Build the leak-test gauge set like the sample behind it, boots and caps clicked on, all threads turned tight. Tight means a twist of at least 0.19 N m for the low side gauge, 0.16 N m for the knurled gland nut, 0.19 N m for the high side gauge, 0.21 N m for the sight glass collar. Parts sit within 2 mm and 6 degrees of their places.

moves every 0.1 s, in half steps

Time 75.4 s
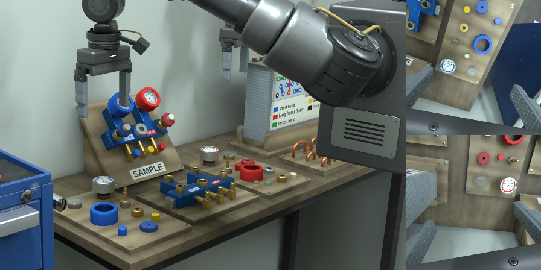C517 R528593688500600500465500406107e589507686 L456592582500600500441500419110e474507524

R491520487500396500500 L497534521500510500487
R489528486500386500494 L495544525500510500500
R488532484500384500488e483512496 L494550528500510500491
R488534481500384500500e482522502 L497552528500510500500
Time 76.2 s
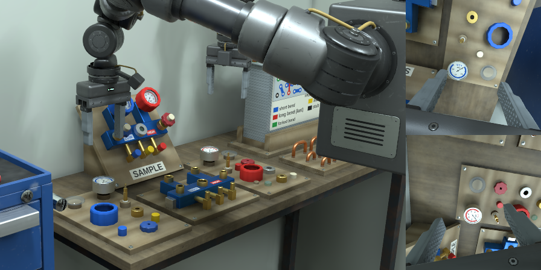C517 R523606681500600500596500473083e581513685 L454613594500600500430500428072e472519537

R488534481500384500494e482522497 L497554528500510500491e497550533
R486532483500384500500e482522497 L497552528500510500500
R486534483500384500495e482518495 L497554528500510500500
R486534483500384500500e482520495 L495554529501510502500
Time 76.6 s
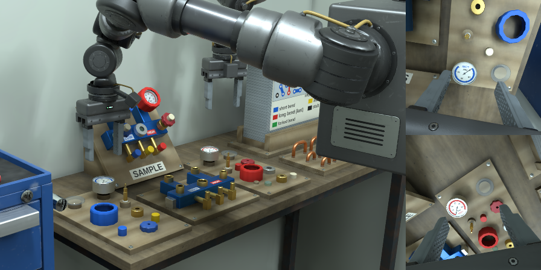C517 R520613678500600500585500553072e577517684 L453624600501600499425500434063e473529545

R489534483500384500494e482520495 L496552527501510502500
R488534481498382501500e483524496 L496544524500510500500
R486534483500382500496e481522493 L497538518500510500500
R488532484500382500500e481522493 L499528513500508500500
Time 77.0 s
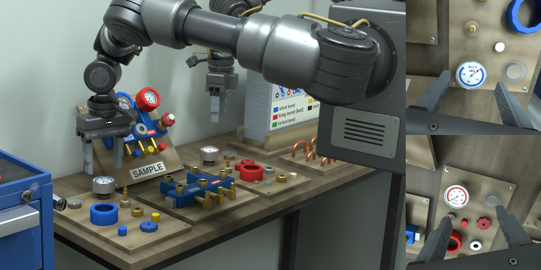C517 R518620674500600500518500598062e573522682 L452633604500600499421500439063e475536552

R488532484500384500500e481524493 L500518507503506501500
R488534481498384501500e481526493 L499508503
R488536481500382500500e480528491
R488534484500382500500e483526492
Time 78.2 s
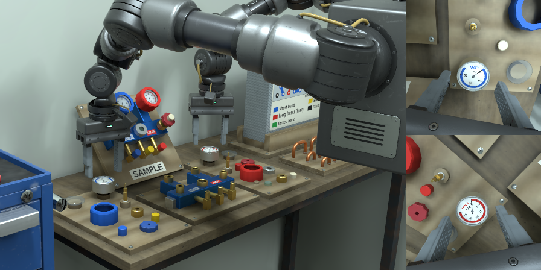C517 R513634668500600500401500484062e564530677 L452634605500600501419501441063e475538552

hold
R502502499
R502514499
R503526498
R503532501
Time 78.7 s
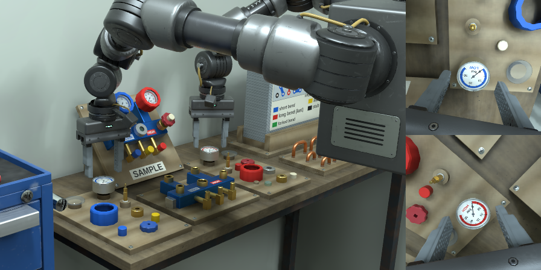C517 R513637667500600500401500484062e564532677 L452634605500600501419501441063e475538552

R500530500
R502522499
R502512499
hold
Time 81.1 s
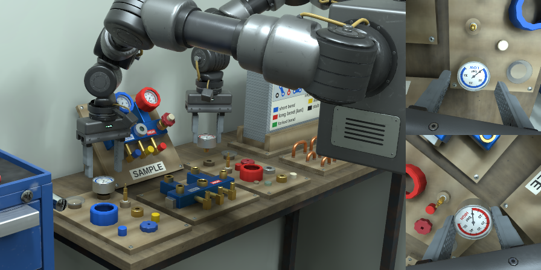C517 R510629654500600500401500484049e560527671 L452634605500600501419500441063e475538552

R473482391
R476494404
R481504422
R488512448 L500500500
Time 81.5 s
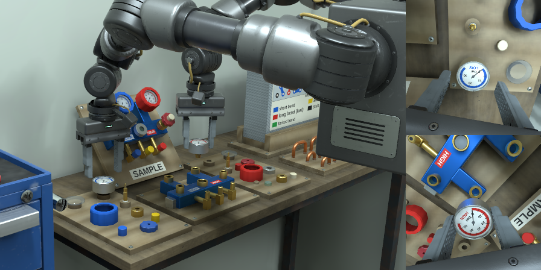C517 R505627634500600500401500484049e552527660 L452634605500600501419501441063e475538552

R494516473
R498512489
hold
R500500500
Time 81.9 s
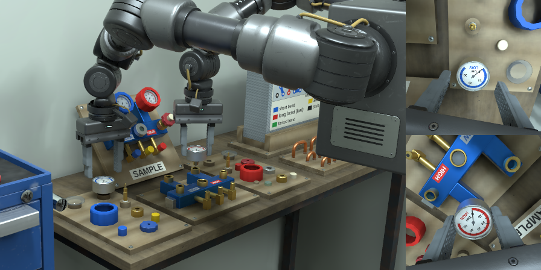C517 R504630631500600500401500484049e550529658 L452634605500600501419501441063e475538552

hold
R500500500
R500506500
R500510500
R500514500
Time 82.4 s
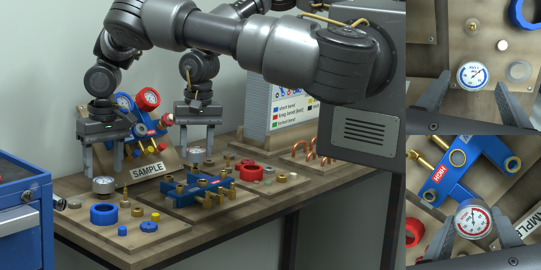C517 R504631631500600500401500484049e550529658 L452634605500600501419501441063e475538552

R500512500
R500510500
R500506500
hold
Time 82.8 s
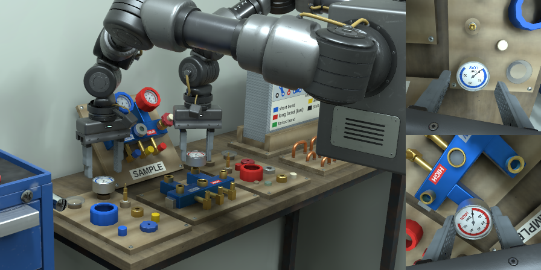C517 R504633631500600500401500484049e550531658 L452634605500600501419501441063e475538552

hold
R500502500500546500500
R500502500500590500500
R500502500500612500500
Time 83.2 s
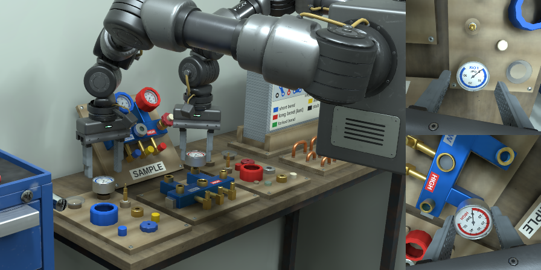C517 R504633631500600500401500514049e550533659 L452634605500600501419501441063e475538552

R500502500500614500500
R500502500500616500500
R500502500500614500500
R500502500500614500500e503518508
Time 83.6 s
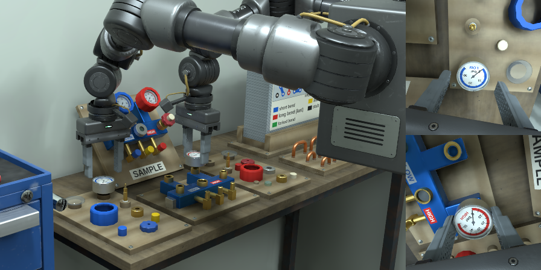C517 R504633631500600500441500581049e551539662 L452634605500600501419501441063e475538552

R500502500500616500500e500502500
R500502500500616500500
R500502500500614500500e500502500
R500502500500612500500
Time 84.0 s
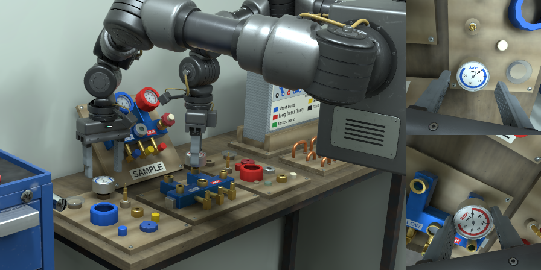C517 R504633631500600499519500598049e551540662 L452634605500600501419501441063e475538552

R500502500502614499500e499498498
R500502500500614500500e499500498
R500502500500612500500e500498500
R500502500502614499500e498498497
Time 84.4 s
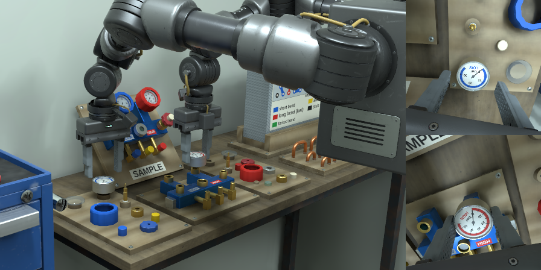C517 R504633631500600500584500554049e551540662 L452634605500600501420501441063e475538552

R500502500500614500500e499502498
R500502500500614500500e499500498
R500502500500614500500e499502498
R500502500500614500500e500500500
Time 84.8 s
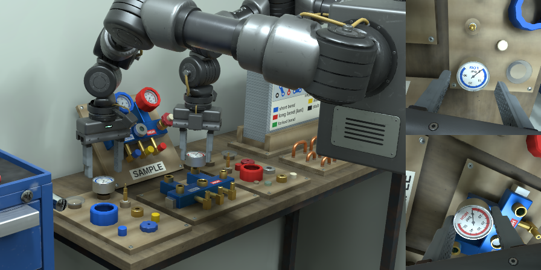C517 R504633631500600500597500476049e551540662 L452634605500600501419501441063e475538552

R500502500499614498500e499504498
R500502500500614500500e499502498
R502502499500614500500e500502500
R502502499500614500500e500500500
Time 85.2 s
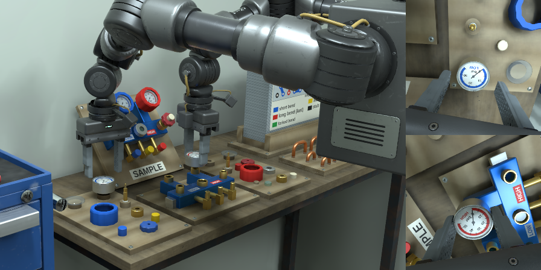C517 R504633631500600500550500413049e551540662 L452634605500600501419501441063e475538552

R502502499500614500500e500502500
R502502499500612500500
R500502500500606500500
R500502500500570500500
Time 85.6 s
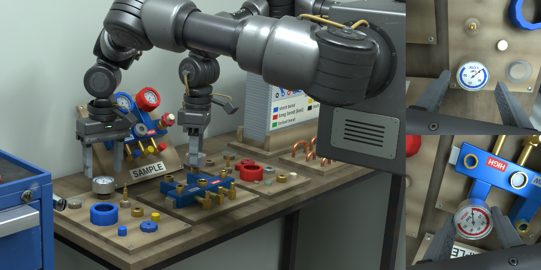C517 R504633631500600500473500404049e551543662 L452634605500600501419501441063e475538552

hold
hold
R502502499500500500500
hold
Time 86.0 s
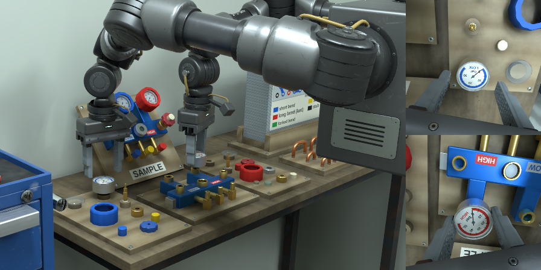C517 R504633631500600500461500408049e551544663 L452634605500600501419501441063e475538552

hold
R502502499500498500510
R502502499500498500507
hold
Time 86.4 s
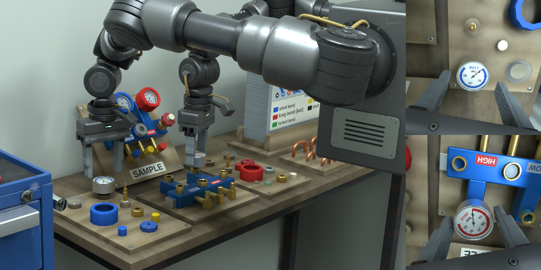C517 R504634631500600500461500408059e551544663 L452634605500600501419501441063e475538552

hold
R500498500500492500500
R500498500500456500500
R500500500500416500500e497474492
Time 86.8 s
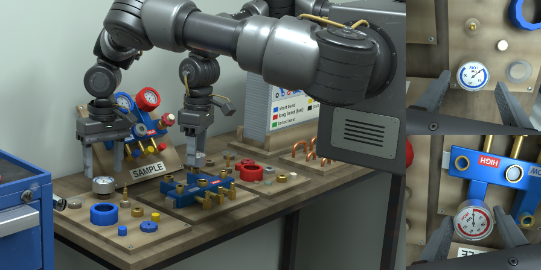C517 R504633631500600500473500404056e551543663 L452634605500600501419501441063e475538552

R500500500500394500500
R500498500500388500500
R500498500500388500500
R500500500500388500500e498470489
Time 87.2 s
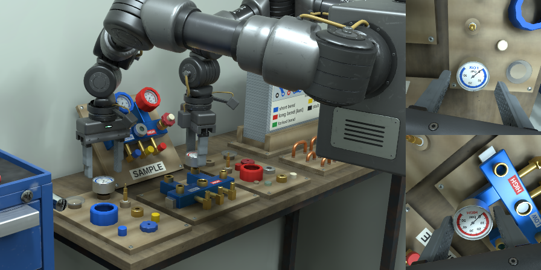C517 R504633631500600500549500413056e551538661 L452634605500600501419501441063e475538552

R500500500500390500500
R500498500500388500500
R500498500500388500500
R500500500500388500500e496470483
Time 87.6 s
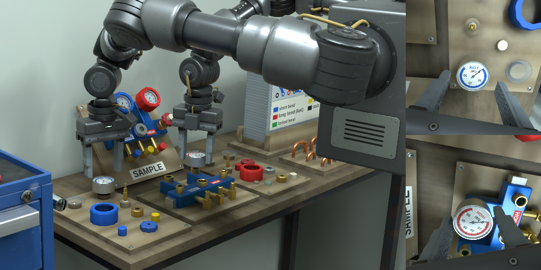C517 R504633631500600500596500473056e550532658 L452634605500600501419501441063e475538552

R500500500500388500500
R500498500500388500500e498484489
R502500499500388500500
R501500502500388500500e500498500
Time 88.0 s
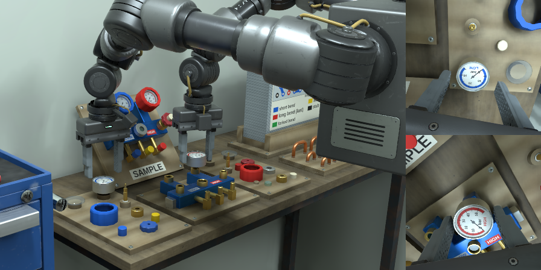C517 R504633631500600500586500550056e549528655 L452634605500600501419501441063e475538552

R500498500500388500500e499504503
R500500500500388500500
R500500500500388500500e500502500
R500498500500388500500
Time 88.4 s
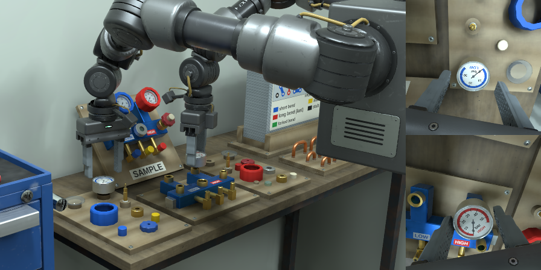C517 R504633631500600500524500597056e549528655 L452634605500600501419501441063e475538552

R500500500500388500500e501502502
R500498500500386500500e501500502
R502500499500388500500e501500502
R500498500500390500500e501500502
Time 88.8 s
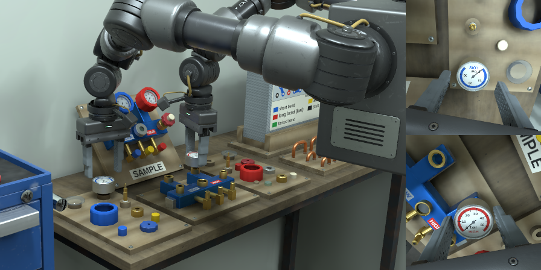C517 R504633631500600500447500585056e549528655 L452634605500600501419501441063e475538552

R500500500500388500500e499500498
R500500500500396500500e499506503
R500500500500432500500
hold
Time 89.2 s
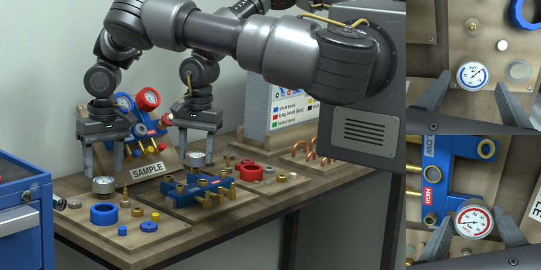C517 R504633631500600500405500533056e549528656 L452634605500600501420501441063e475538552

R500500500500496500500
R500498500500500500487
hold
R500500500
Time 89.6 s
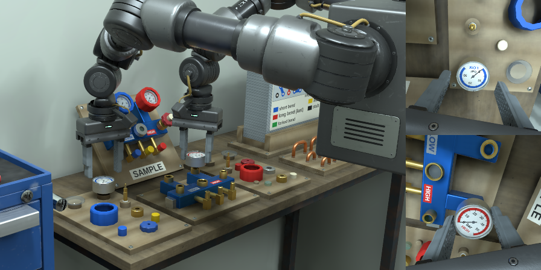C517 R504633631500600500405500531049e549528656 L452634605500600501419501441063e475538552

hold
R502500499500508500500
R500500500500544500493
R500500500500584500504
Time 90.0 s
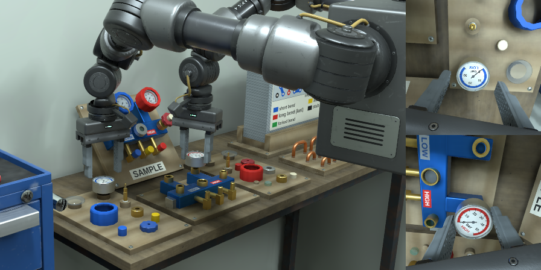C517 R504633631500600500413500549049e549529656 L452634605500600501419501441063e475538552

R500500500500608500500
R500500500500612500500
R500500500500612500500
R500500500500612500500
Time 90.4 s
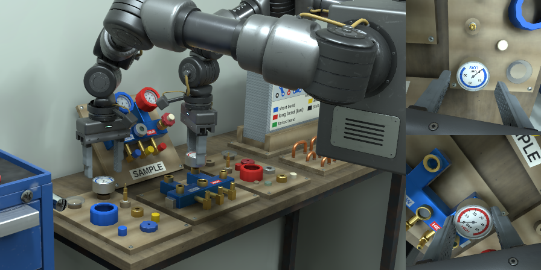C517 R504633631500600500474500597049e550535660 L452634605500600501419501441063e475538552

R500500500500612500500
R500500500500612500500e503520508
R500500500500612500500
R500500500500612500500e501504502
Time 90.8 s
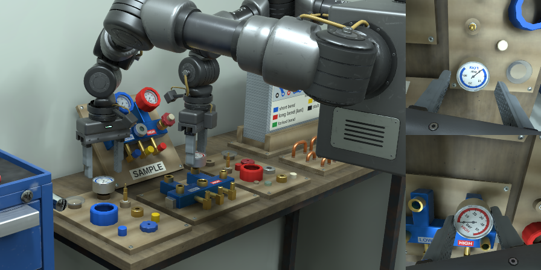C517 R504633631500600500552500586049e551540662 L452634605500600501419501441063e475538552

R500500500500612500500
R500500500500610500500e500498500
R500500500500612500500e499498498
R500500500500612500500e499496498
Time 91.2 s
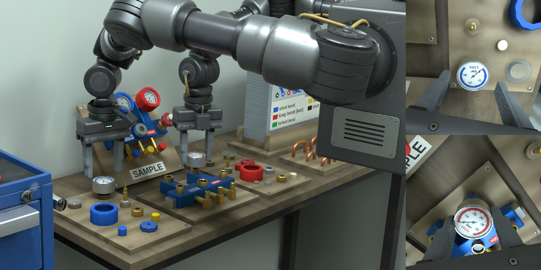C517 R504633631500600500597500523049e551540662 L452634605500600501419501441063e475538552

R500500500500612500500e499502498
R500500500500612500500e500500500
R500500500500612500500e500504500
R500500500502610499500e499500498
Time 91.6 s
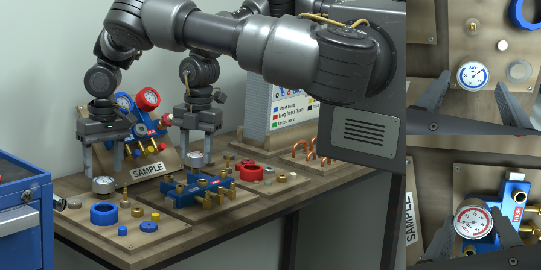C517 R504633631500600500585500447049e551540662 L452634605500600501419501441063e475538552

R500500500500612500500e499502498
R500500500500612500500e500498500
R500500500500614500500e500500500
R502500499500612500500e500500500
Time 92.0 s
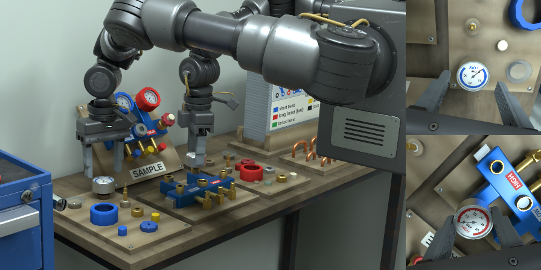C517 R504633631500600500520500402049e551540662 L452634605500600501419501441063e475538552

R502500499500612500500
R502500499500604500500
R502500499500568500500e500510500
hold
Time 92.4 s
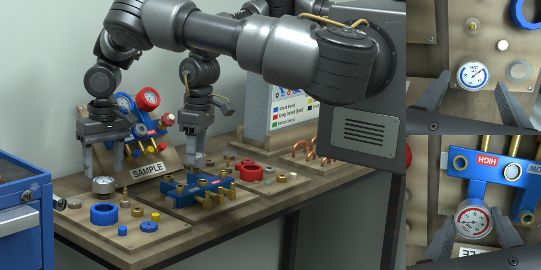C517 R504633631500600500462500408049e551543663 L452635605500600501419501441063e475538552

R502500499500504500500
hold
R502500499500500500510
R502500499500500500507
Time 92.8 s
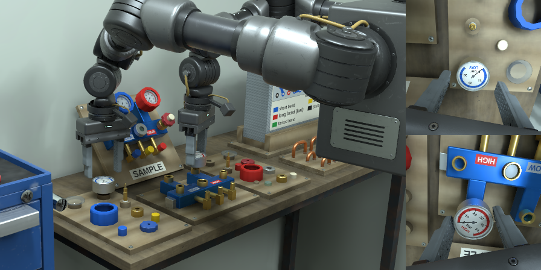C517 R504633631500600500462500408059e551542663 L452634605500600501419501441063e475538552

R500500500
hold
R500500500500492500500
R500500500500456500500
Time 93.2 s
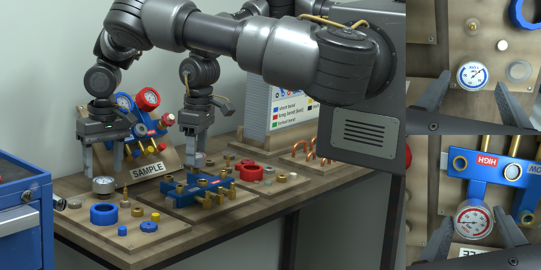C517 R504634631500600500466500406056e551542663 L452634605500600501419501441063e475538552

R500500500500414500500
R500500500500392500500
R500498500500388500500e497474492
R500498500500388500500
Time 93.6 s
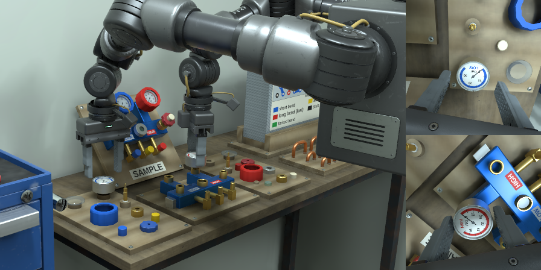C517 R504633631500600500540500408056e551539661 L452634605500600501419501441063e475538552

R500500500500388500500e496470486
R502500499500390500500
R500498500500390500500
R500498500500388500500e496470483
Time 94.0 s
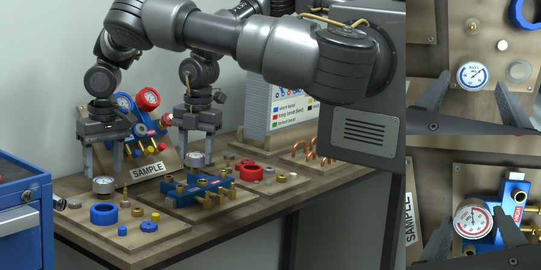C517 R504634631500600500593500464056e550533659 L452634605500600501419501441063e475538552

R501500502500388500500
R500500500500388500500
R500500500500388500500e499486491
R500500500500390500500e502494499
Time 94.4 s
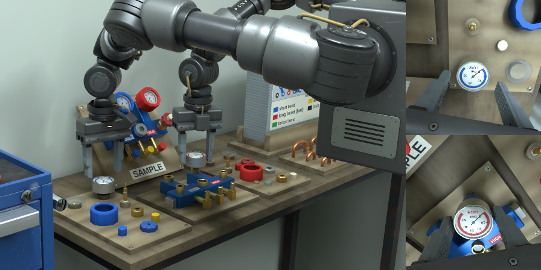C517 R504634631500600500591500542056e549528655 L452634605500600501419501441063e475538552

R500500500500390500500e501498502
R500498500500388500500e502500503
R500500500500388500500
R502500499500388500500e501500502
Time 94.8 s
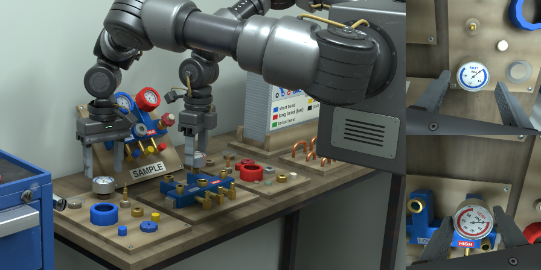C517 R504634631500600500534500594056e549528655 L452634605500600501419501441063e475538552

R500498500500388500500e502504506
R500500500500388500500
R500500500500388500500e501500502
R502500499500388500500
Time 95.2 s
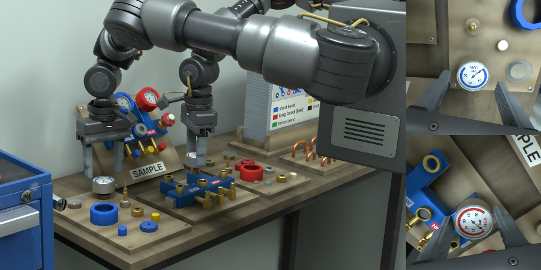C517 R504633631500600500456500590056e549528655 L452634605500600501419501441063e475538552

R500500500500388500500e502500503
R498498501500388500500e502500503
R500500500499396498500e501502502
R500500500500432500500
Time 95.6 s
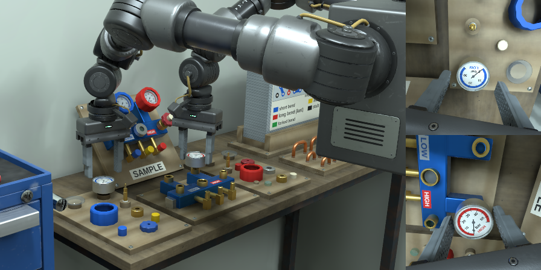C517 R504634631500600500407500536056e549528655 L452634605500600501419501441063e475538552

R500500500500472500500
hold
R500500500500500500487
hold
R502500499
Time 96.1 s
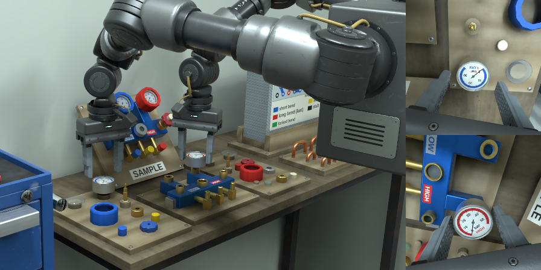C517 R504634631500600500405500531056e549528655 L452634605500600501419501441063e475538552

hold
hold
hold
R500500500500508500493
R500500500500544500500
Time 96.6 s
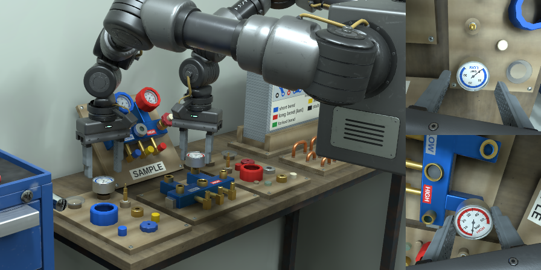C517 R504634631500600500405500532049e549528655 L452634605500600501419501441063e475538552

R500500500500586500500
R500500500500608500500
R500500500500612500500
R500500500500610500500
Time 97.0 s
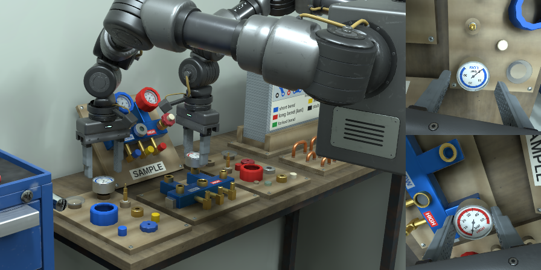C517 R504634631500600500447500585049e550533658 L452634605500600501419501441063e475538552

R500500500500612500500
R500500500500612500500
R500500500500612500500
R500500500500612500500e503520508
